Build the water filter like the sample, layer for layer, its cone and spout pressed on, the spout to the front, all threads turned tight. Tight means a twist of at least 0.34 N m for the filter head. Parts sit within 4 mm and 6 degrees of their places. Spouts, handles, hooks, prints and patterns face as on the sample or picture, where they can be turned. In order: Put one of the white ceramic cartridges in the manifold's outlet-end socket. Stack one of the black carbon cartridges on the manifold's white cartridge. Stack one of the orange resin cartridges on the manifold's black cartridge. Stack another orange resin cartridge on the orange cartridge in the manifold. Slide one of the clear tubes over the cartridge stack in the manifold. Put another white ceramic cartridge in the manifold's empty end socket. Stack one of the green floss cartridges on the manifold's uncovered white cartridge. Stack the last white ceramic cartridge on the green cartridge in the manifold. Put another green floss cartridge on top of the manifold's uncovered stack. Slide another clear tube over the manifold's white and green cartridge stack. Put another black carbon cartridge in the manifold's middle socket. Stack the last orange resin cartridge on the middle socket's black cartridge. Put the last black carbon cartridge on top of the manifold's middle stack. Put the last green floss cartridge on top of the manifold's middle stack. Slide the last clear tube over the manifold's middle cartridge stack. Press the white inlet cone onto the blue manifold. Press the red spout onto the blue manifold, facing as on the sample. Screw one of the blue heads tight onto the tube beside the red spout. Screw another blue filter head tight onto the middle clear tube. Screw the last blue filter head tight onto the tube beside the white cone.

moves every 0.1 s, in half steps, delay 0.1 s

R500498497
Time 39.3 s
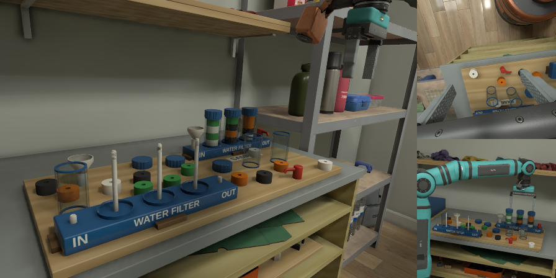C515 R581506399500600500427500432110

E492511
E472536
E447567
E428589
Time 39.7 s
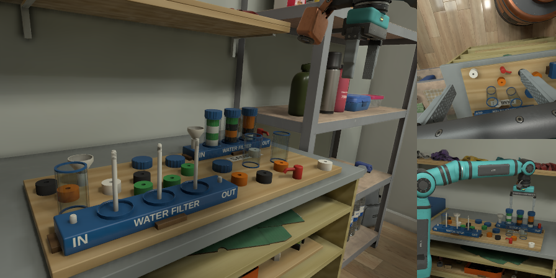C515 R581506399500600500427500432110

E426591
E443570
hold
hold
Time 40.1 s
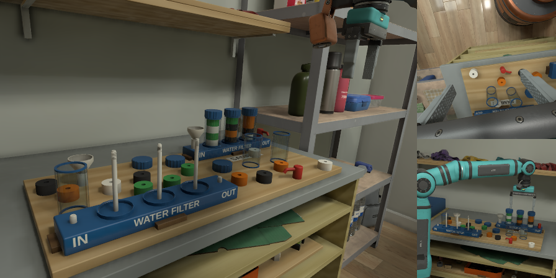C515 R581506399500600500427500432110

hold
hold
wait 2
R500500497501500501460
R500518508504502504460
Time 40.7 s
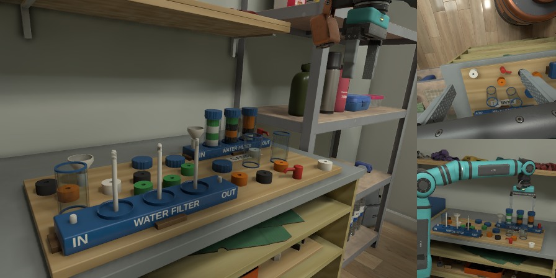C515 R581506399500600500427500432110

R501540520507502507460
R503572535512504511467
R503596547515504514500
R502610554519506515500
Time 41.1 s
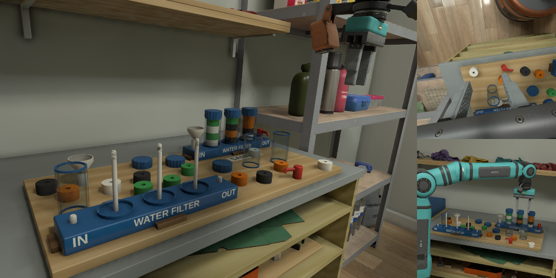C515 R582513403496600504426500433047

R503618556521506516500
R503618556522506517500
R504618556522506517500
R503618558521506518500
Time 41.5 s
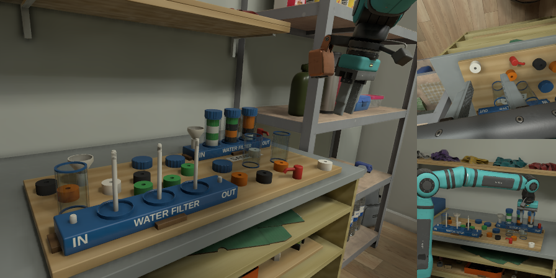C515 R582532412488598514424500435047

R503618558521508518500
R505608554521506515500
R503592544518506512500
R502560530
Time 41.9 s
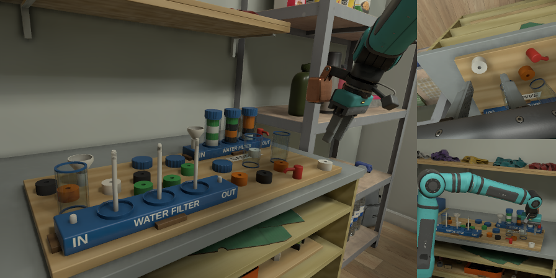C515 R583550421479595525422499438047

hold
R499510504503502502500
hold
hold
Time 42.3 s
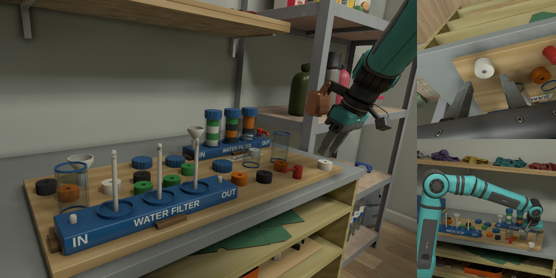C515 R583556424477593529421500439047

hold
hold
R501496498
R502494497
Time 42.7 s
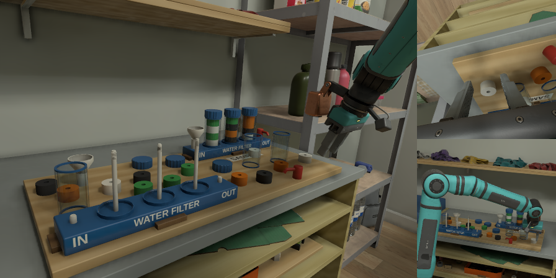C515 R583556424477593529421500439047

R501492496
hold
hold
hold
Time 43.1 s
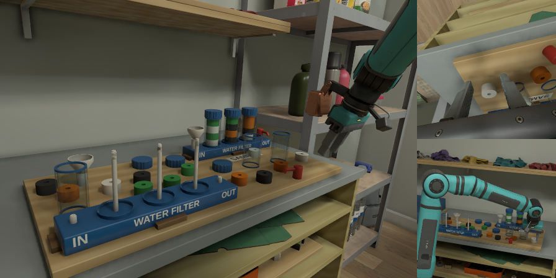C515 R583556424477593529421500439047

hold
R488492519
R474486540
R456480570
R444480586
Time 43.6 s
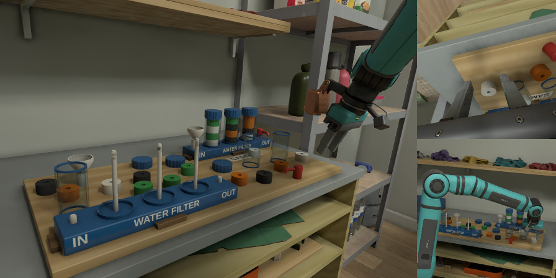C515 R581555428477593529421500439047

R450502578
R462530559
R478534531
hold
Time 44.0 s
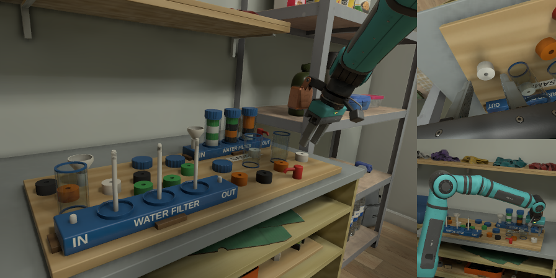C515 R574555439477593529421500439047

R496506502
hold
hold
hold
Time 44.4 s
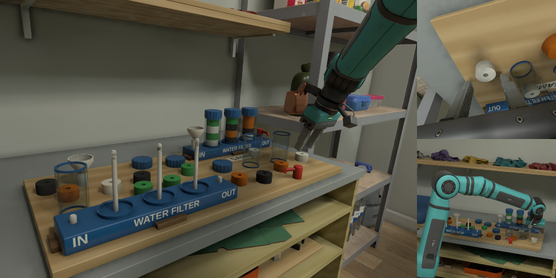C515 R572558441477593529421500439047

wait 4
R500498497
hold
hold
R500512497
R500526497
R500534497
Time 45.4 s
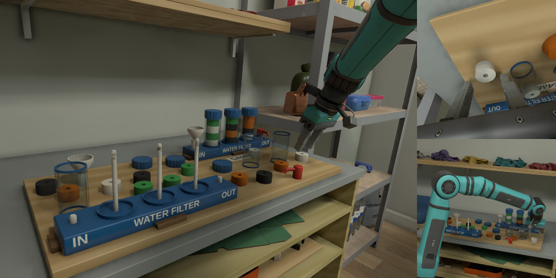C515 R572559440477593529421500439047

R500532497
hold
R500508497
hold
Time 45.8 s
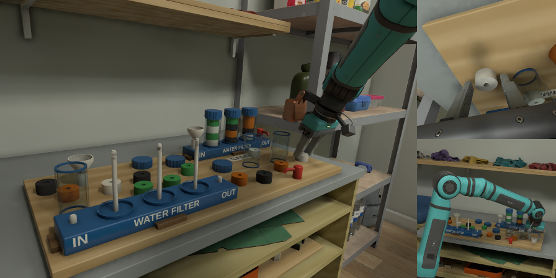C515 R572564440477593529421500439047

hold
hold
R500498497500500500483
hold
hold
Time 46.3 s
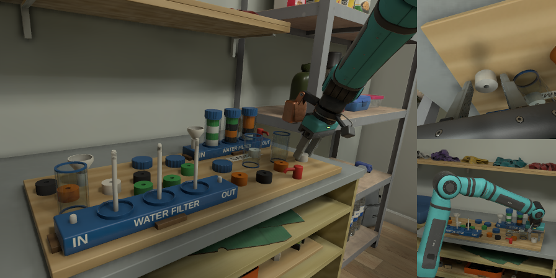C515 R572564440477593529421500439034

hold
R501492498
R500468497500500500495
R496438495
R490400487
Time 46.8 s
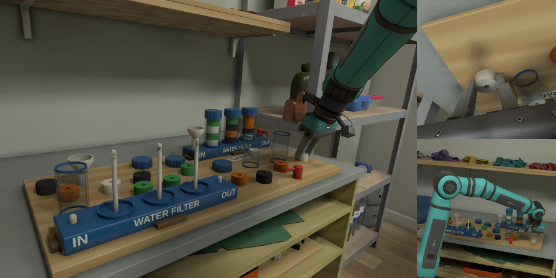C515 R572563440477593529421499439033

R480376480
R457378457
R434394434
R413426413
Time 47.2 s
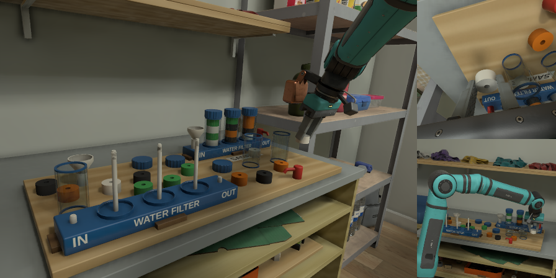C515 R570548438477593529421500439033

R400450400
R394468396
R390474393
R392476391
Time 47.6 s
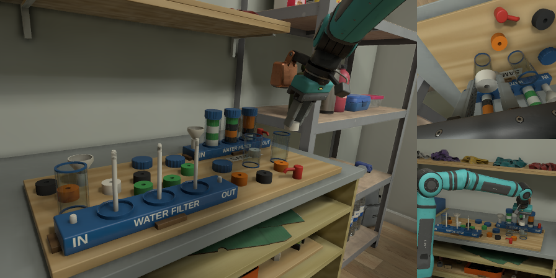C515 R553538422477593529421500439033

R390476390
R390476390
R390476390
R390476390
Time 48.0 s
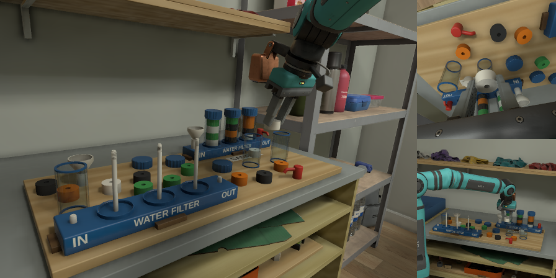C515 R538535408478593529421500439033

R390476390
R390476390
R390476393
R390478393
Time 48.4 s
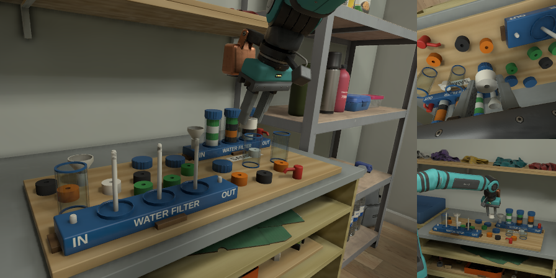C515 R521531391478593529421500439033

R392480394
R400490400
R413498413
R441504439
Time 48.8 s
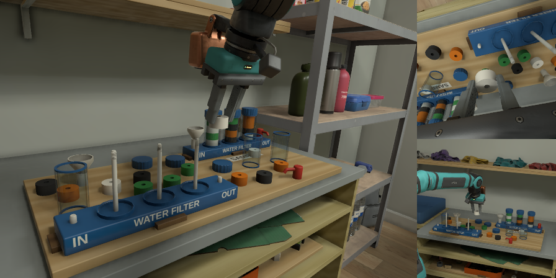C515 R504529375478593529421500439033

hold
R487500487
hold
hold
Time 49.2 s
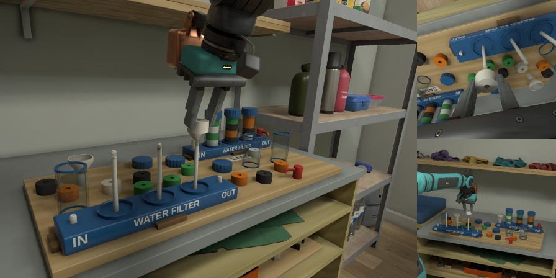C515 R496529367477593529421500439033

hold
R501508498
R503520500
R503528500
R503526500
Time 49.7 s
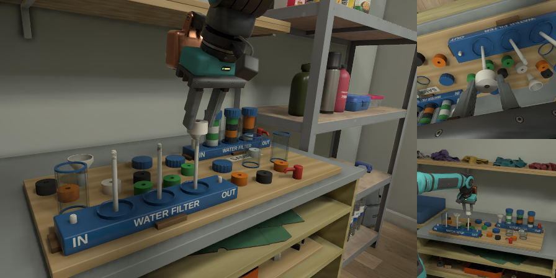C515 R496531367477593529421500439033

R501518498
hold
hold
hold
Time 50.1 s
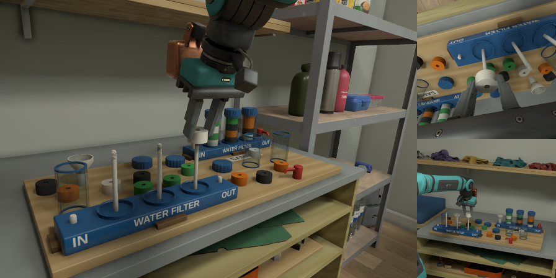C515 R496534367477593529421500439033

hold
hold
hold
R503498500
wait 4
R501540498
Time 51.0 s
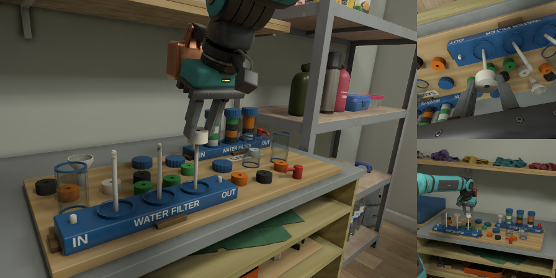C515 R497534368477593529421500439033

R500582497
R500620497
R500632500501500498500
R501602498
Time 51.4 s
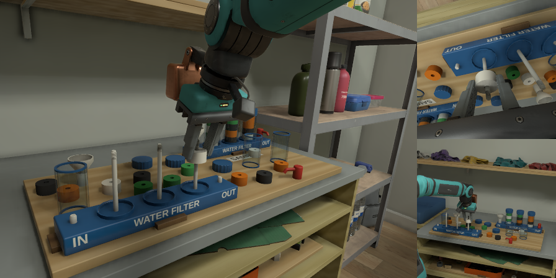C515 R496549368477593529421500439033

R502564497
hold
hold
R501502498
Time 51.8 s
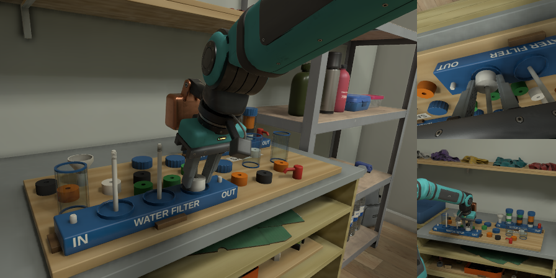C515 R496558367477593530421500439033

hold
hold
hold
R501498498500500500513
hold
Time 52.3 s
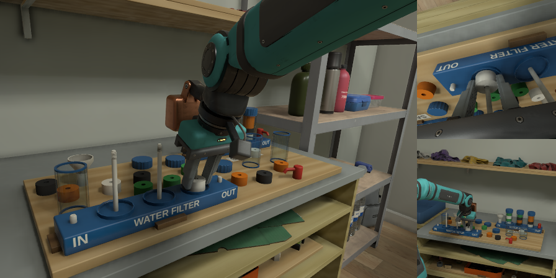C515 R496558367477593530421500439034

hold
hold
R500492500
R500470500
R501442498
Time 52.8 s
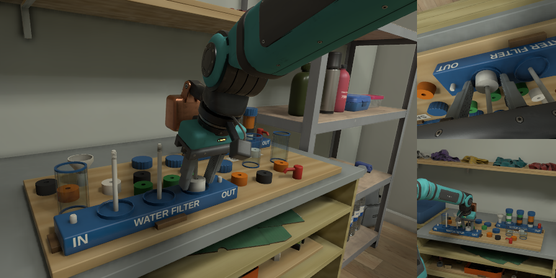C515 R496557368477593529421500439046

R504408501
R510382503
R520370513
R534376524
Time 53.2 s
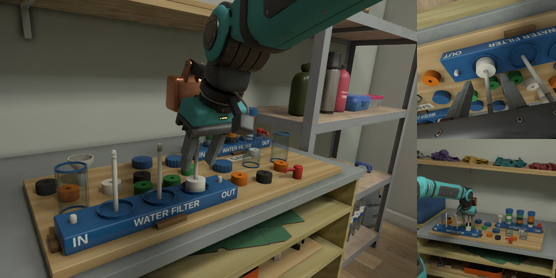C515 R497546368477593530421500439046

R558422542
R582476561
R595528571
R601556576
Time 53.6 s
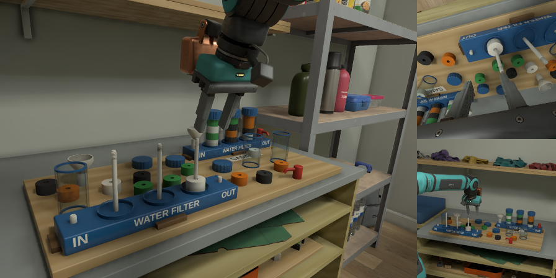C515 R506533375477593529421500439046

R600570573
R600576573
R600580573
R597580570
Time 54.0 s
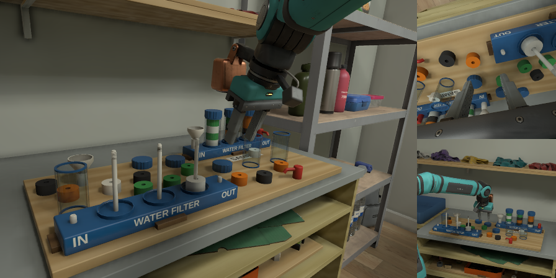C515 R519541385477593529421500439046

R586580562
R569576548
R544556529
R522532514
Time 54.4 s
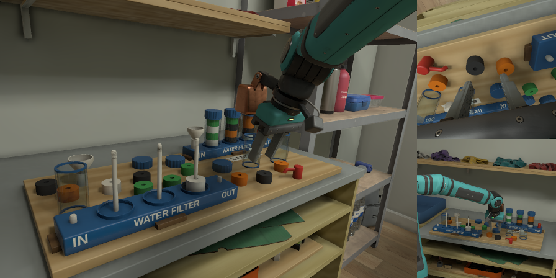C515 R534556396477593529421500439046

hold
hold
hold
hold
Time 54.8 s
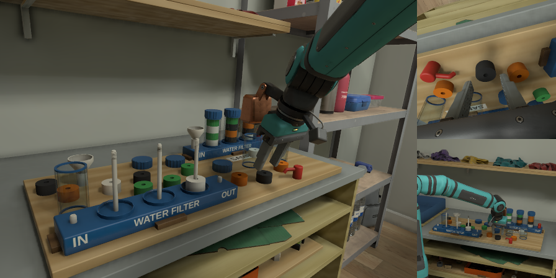C515 R536558398477593529421500439046

R500512497
R500528497
R500536497
R500532497
R501520498
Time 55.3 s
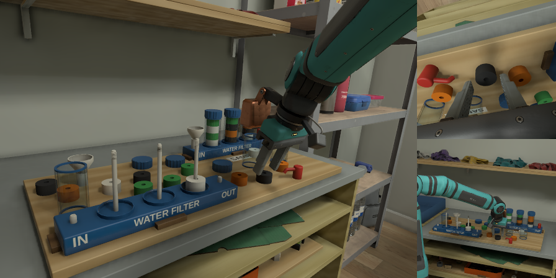C515 R536562398477593529421500439046

hold
hold
R500498497
hold
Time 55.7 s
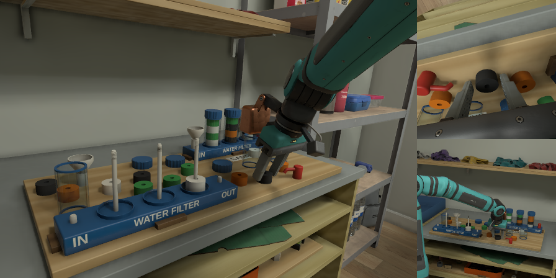C515 R536564398477593529421500439046

hold
hold
R501498498500500500483
hold
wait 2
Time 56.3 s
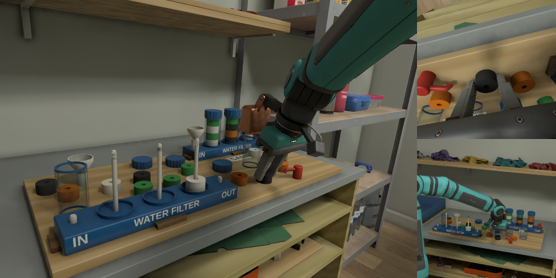C515 R536564398477593529421500439036

R498494496500500500492
R492472491
R479446481
R455422463
R433410446
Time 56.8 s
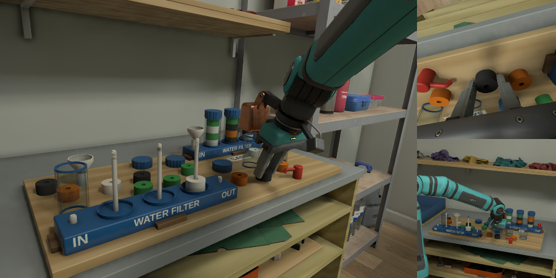C515 R534560396478593529421500439036

R416406432
R407404428
R403404426
R405404424
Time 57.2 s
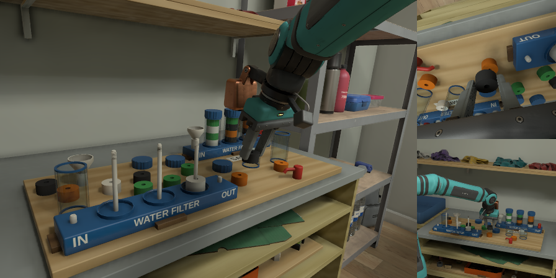C515 R521546387478593530421501439036

R403406423
R403412423
R405438424
R412466430
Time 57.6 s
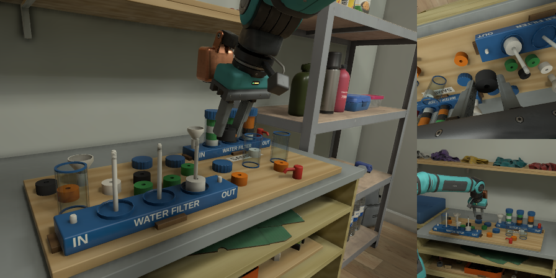C515 R508533377478593530421501439036

R438486450
R464496472
hold
hold
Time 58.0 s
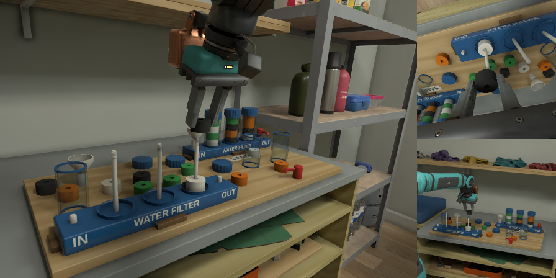C515 R497529368478593529421500439036

hold
hold
R501508498
R501516498
R501524498
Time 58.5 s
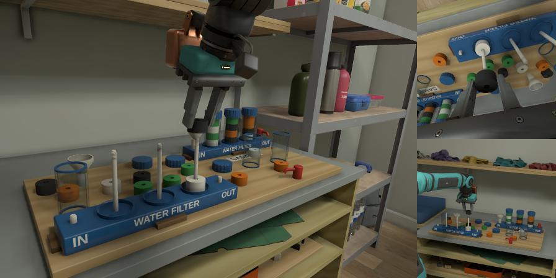C515 R496530368477593529421500439036

R501530498
R501552498
R501574498
R503594500
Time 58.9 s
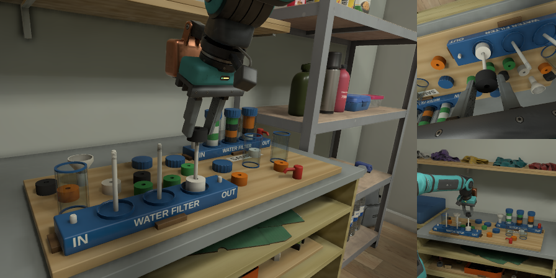C515 R496536368477593529421500439036

R501600498
R501580498
R501552498
R501524498
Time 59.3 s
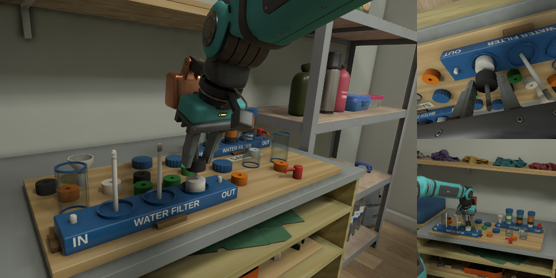C515 R496550368478593529421500439036

hold
hold
hold
R501500498500500500511
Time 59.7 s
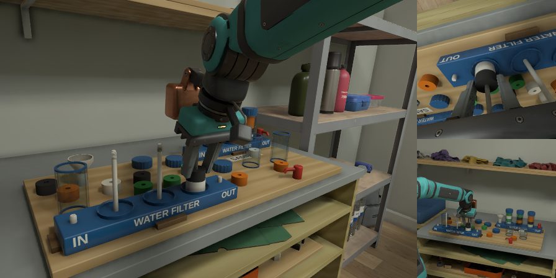C515 R496552368477593529421500439036

hold
hold
hold
R501482498
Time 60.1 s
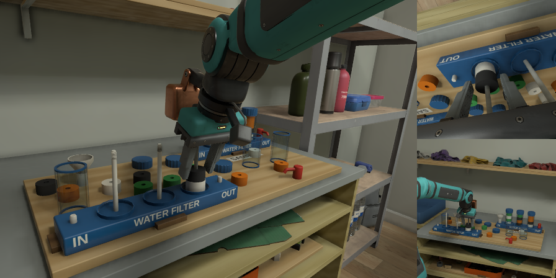C515 R496553368478593529421500439047

R501454498
R504418501
R509384505
R527380521
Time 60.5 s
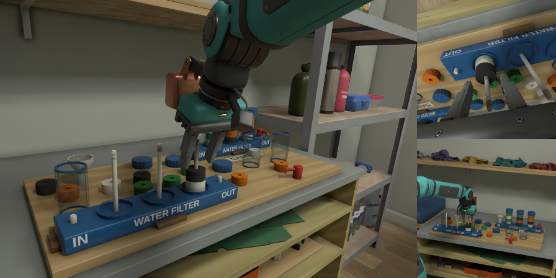C515 R497543368477593529421500439047

R551400545
R577444570
R595492586
R603526592
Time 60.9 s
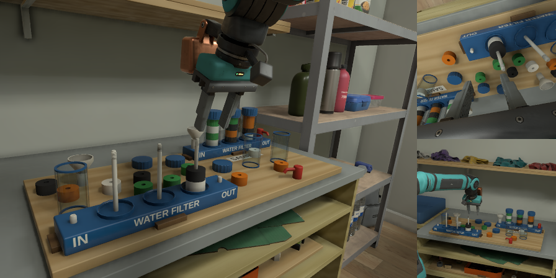C515 R506531377477593529421500439047

R606546595
R609554595
R609558595
R609560595
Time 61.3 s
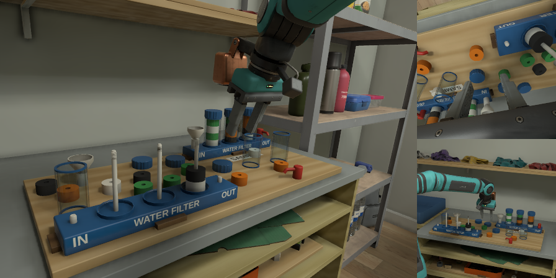C515 R522539392477593529421499439047

R609560595
R608560596
R608558596
R599562587
